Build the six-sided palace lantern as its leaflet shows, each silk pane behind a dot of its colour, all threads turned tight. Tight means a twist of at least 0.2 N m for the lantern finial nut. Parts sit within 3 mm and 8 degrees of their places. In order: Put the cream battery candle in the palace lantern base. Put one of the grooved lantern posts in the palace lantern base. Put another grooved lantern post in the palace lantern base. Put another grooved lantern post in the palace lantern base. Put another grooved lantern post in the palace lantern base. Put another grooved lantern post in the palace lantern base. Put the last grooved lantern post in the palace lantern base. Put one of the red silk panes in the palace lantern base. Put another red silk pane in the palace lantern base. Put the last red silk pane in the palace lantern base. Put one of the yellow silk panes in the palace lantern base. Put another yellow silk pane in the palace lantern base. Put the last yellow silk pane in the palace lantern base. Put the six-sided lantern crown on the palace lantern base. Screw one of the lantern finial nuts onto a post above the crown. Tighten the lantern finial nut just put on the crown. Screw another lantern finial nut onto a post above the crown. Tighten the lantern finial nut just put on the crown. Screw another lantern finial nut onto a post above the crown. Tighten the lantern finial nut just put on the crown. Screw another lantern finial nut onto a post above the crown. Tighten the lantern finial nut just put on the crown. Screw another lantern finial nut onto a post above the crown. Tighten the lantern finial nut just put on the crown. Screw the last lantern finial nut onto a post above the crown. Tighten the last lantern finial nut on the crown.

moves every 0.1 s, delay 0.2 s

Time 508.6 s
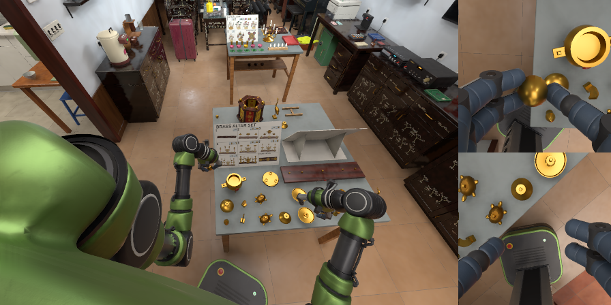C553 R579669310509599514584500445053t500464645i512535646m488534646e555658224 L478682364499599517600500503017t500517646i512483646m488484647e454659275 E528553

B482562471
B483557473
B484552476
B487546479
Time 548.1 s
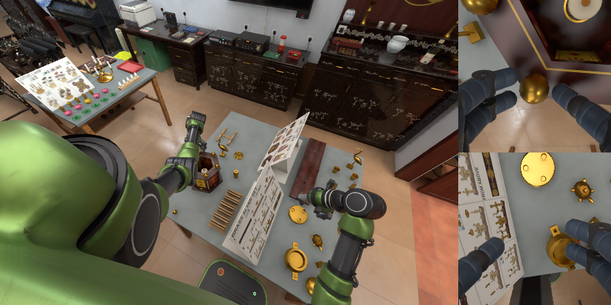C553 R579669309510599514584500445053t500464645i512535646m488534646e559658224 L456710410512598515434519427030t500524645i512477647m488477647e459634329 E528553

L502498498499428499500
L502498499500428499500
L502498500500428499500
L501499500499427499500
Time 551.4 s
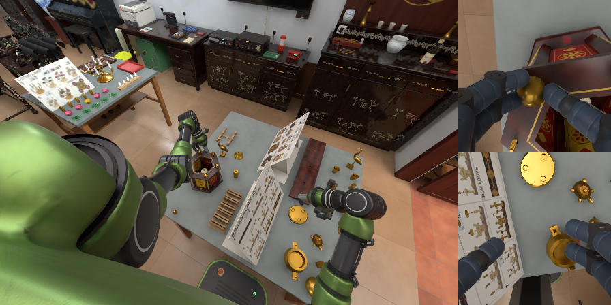C553 R579669309510599514584500445053t500464645i512535646m488534646e559658224 L458710410489599510573514433013t500515644i512487646m488483647e454631333 E528553

L498498498500564501500
L498499499500564501500
L498501499500564501500
L497503500500564501500
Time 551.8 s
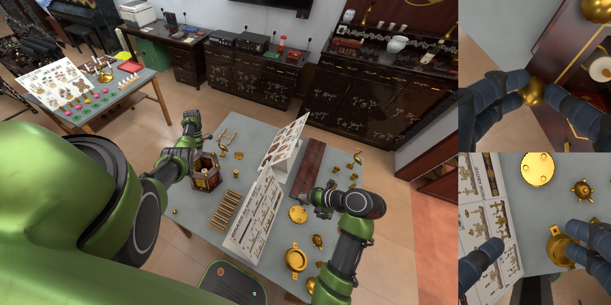C553 R579669309510599514584500445053t500464645i512535646m488534646e559658224 L457710410500599515507515401013t500516644i512487646m488483647e457628335 E528553

L497504500500562501500
L498504500500553502500
L498504501500543502500
L499504501500535501500
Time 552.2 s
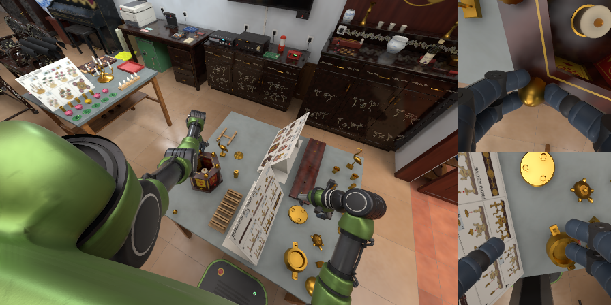C553 R579669310510599514584500445053t500464645i512535646m488534646e559658224 L457710410509599512444515418013t500516644i512487646m488483647e459630335 E528553

L499504501501532501500
L499504501501531500500
L500504501501531501500
L500504501500531501500
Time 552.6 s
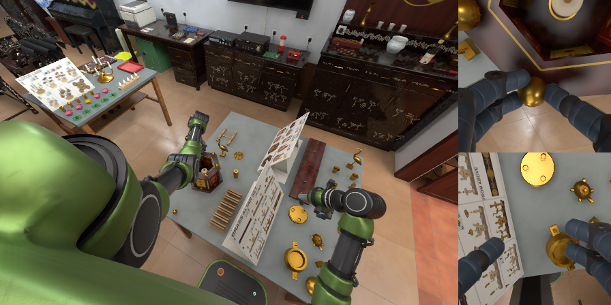C553 R579669310510599514584500445053t500464645i512535646m488534646e559658224 L456710410512599506413514453013t500516644i512487646m488483647e460633331 E528553

L500504501501531501500
L500504501501531500500
L500504501501531500500
L500504501500531500500
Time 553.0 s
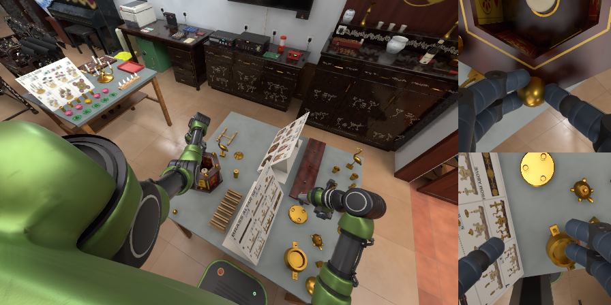C553 R579669310510599514584500445053t500464645i512535646m488534646e559658225 L456710410514599501401514492013t500516644i512487646m488483647e461638326 E528553

L501504501500529500500
L501501501501520500500
L501499501501511500500
L501498500
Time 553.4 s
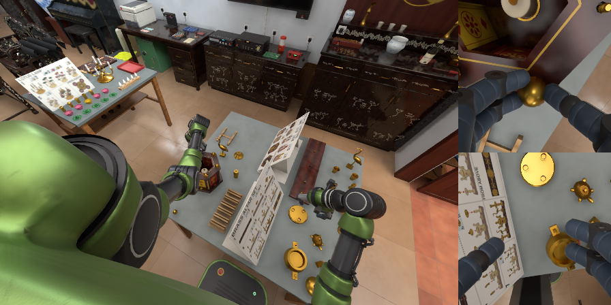C553 R579669310510599514584500445053t500464645i512535646m488534646e559658225 L456710411513599495405514527013t500516644i512487646m488483647e460640323 E528553

hold
hold
hold
hold
